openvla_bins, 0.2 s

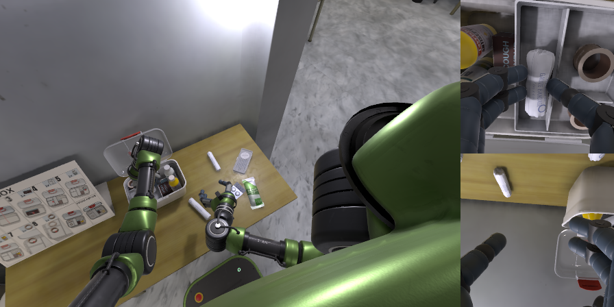R -69 139 833, -40 -29 87, -81 55 -19, 63, tips 0 -41 146, 12 40 147, -12 40 147. L -341 131 896, 0 55 84, -87 40 -27, 19, tips 0 18 145, 12 -18 146, -12 -17 146. Base. Camera 946, 0 -54 -84

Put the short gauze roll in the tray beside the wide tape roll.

128 128 128 128 128 128 129 128 128 128 128 128 128 128 128 128 128 128 128 128 128 128 59 128 129 128 128 126 128 128 127 128 128 128 128
